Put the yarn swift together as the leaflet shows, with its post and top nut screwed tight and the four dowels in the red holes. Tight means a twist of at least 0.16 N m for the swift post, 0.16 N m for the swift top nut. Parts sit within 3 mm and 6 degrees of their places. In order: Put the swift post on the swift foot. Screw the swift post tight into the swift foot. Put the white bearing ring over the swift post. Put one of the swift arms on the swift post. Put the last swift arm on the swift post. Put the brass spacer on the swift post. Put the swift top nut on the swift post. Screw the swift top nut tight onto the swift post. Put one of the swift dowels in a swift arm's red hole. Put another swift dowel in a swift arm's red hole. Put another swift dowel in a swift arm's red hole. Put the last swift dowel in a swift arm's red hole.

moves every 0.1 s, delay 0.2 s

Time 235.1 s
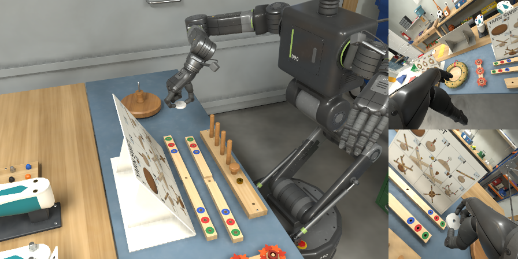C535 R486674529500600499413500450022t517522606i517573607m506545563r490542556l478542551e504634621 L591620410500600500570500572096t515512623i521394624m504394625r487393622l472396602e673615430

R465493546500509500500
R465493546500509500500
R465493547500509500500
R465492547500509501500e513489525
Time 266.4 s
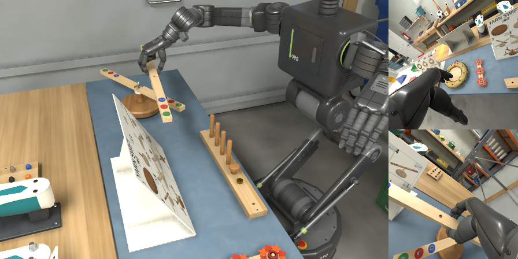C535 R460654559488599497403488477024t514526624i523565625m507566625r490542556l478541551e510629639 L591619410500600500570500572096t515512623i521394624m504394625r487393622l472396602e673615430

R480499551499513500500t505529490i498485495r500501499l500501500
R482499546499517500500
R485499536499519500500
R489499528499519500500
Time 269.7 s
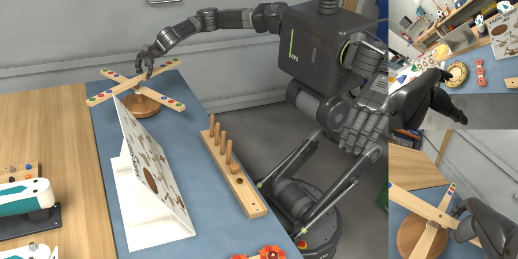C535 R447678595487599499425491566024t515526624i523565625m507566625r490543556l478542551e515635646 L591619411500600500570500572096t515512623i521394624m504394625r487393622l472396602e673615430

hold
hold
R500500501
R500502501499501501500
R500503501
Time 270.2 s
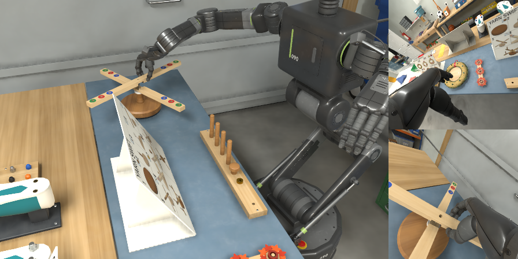C535 R447679595487599498425491566024t515526624i523565625m507566625r490543556l478542551e515636646 L591619410500600500570500572096t515512623i521394624m504394625r487393622l472396602e673615430

R500503500
R500505500
R500506500e500497501
R500504500e499498499
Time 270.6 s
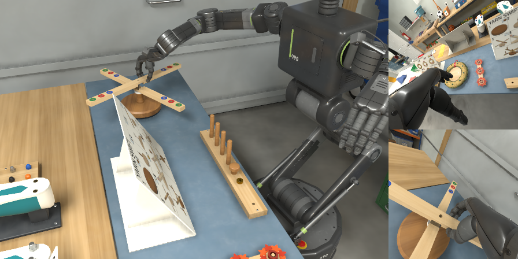C535 R447681595486599498426491567024t514526624i523565625m507566625r490543556l478542551e516636646 L591619410500600500570500572096t515512623i521394624m504394625r487393622l472396602e673615430

R500500500500500500500
hold
Rt505529489
hold
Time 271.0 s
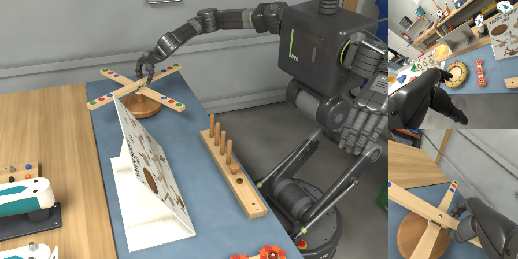C535 R447683595486599498426491566024t514526624i523565625m507566625r490543556l478542551e515636646 L591619410500600500570500572096t515512623i521394624m504394625r487393622l472396602e673615431

R500500500
R500503501
R500505501
R500505501
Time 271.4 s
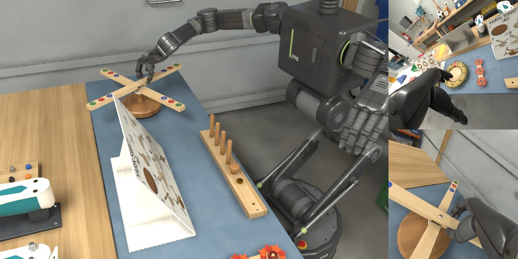C535 R447683595486599498426491566024t515526624i523565625m507566625r490543556l478542551e515636646 L591619410500600500570500572096t515512623i521394624m504394625r487393622l472396602e673615431

R500504500
R500504500
R500505500
R500506500
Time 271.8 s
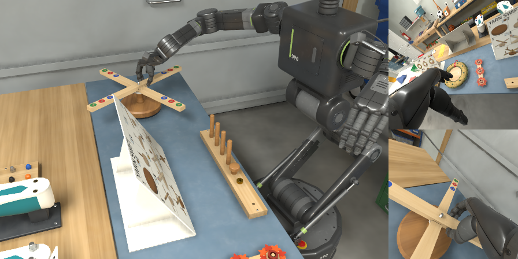C535 R447685595486599498426491566024t515526624i523565625m507566625r490543556l478542551e516637646 L591619410500600500570500572096t515512623i521394624m504394625r487393622l472396602e673615431

R500505500
hold
hold
hold
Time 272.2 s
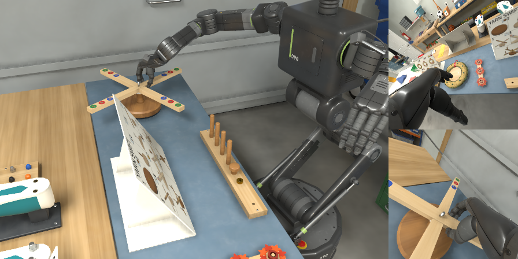C535 R447688595486599498426491566024t515526624i523565625m507566624r490543556l478542551e516638646 L591619410500600500570500572096t515512623i521394624m504394625r487393622l472396602e673615431

R500500501t502515496i499492498m499494498
Rt499500500i500499500m500499500
Rt500499500i500501500m500501500
Rt500499500i500502500m500502500
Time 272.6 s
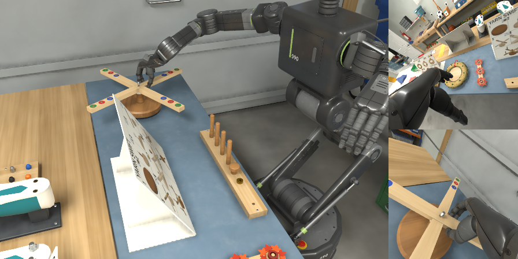C535 R447688595486599498426491566025t515526624i523566625m506566625r490543556l478542551e516638646 L591619410500600500570500572096t515512623i521394624m504394625r487393622l472396602e673615431

Rt500499500i500502500m500502500
Rt500498500i500503500m500503500
Rt500494500i500506500m500507500r500499504l501498502
Rt500495500m500505500l500499503
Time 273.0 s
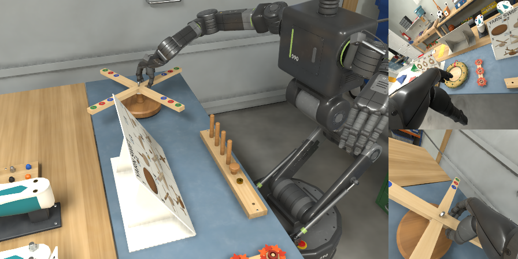C535 R447688595486599498426491566030t515523624i524568626m506568625r490543556l478542551e516638646 L591619410500600500570500572096t515512623i521394624m504394625r487393622l472396602e673615431

Rt500498500i500504500m500503500r500498507l501498505
Rr500499504l500499504
R500495500
R500488500r500500502l500500502
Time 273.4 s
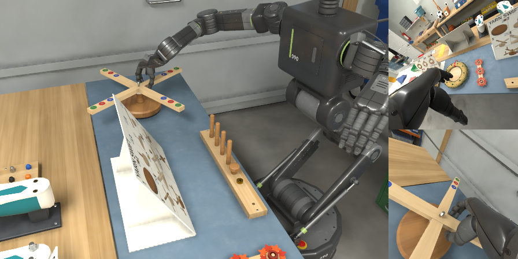C535 R447688595486599498426491566040t515519624i524574626m507574625r490541562l478540555e516638646 L591619410500600500570500572096t515512623i521394624m504394625r487393622l472396602e673615431

R499479500m500501500r500500502
R500473500r500500502l501500502
R500472500r500500502
R500477501
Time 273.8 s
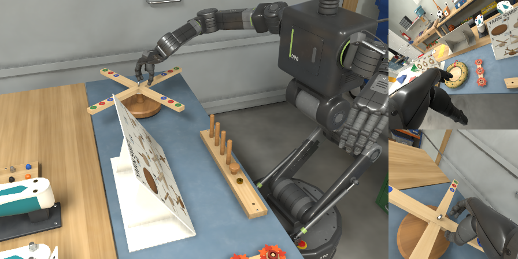C535 R447682595486599498426491566040t515519624i524574626m507574625r490540564l478540558e516636646 L591619410500600500570500572096t515512623i521394624m504394625r487393622l472396602e673615431

R500485501l500499501
hold
hold
hold
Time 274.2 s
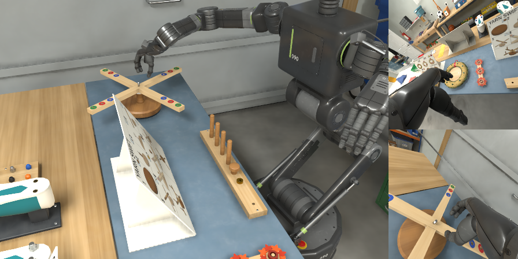C535 R447674595486599498426491566040t515519624i524574626m507575625r490540566l479539559e515634646 L591619410500600500570500572096t515512623i521394624m504394625r487393622l472396602e673615431

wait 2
Rt500497501i499505501m499496498
Rt500487502i497515502m499481487
Rt500477501i495524500m499473471
Rt500474498i494524497m500476457
Rt500482496i494515496m501488469
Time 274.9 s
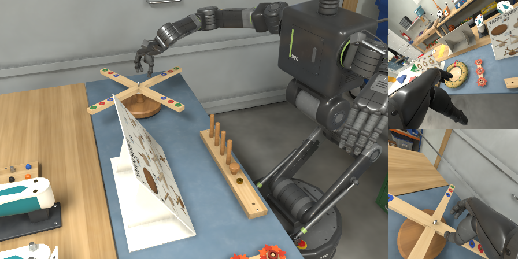C535 R447674595486599498426491566045t515514626i522581627m506567621r490540566l478539560e515634646 L591619410500600500570500572096t515512623i521394624m504394625r487393622l472396602e673615431

Rm501499484
Ri499502499m500500493
hold
hold
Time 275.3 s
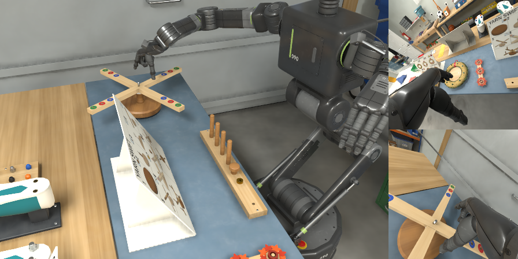C535 R447674595486599498426491566069t515489623i515603624m506544579r490540566l478539560e515634646 L591619410500600500570500572096t515512623i521394624m504394625r487393622l472396602e673615431

Ri500503499
R500499500t500504502i499499501
R505499493500497500500t500501501i499501500
R512500482501493499500t500504502i500498501
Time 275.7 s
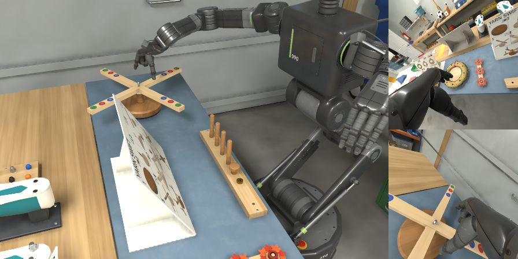C535 R447674595486599498426491566070t515488623i515603625m506544575r490540566l478539560e515634646 L591619410500600500570500572096t515512623i521394624m504394625r487393622l472396602e673615431

R522501469502488499500t500502501e496500494
R528501460502484499500t500502501i500497501
R532500454502481499500t500504501i500497501
R534501452502480499500t500515503i500489503m500500498r500500498l501501498
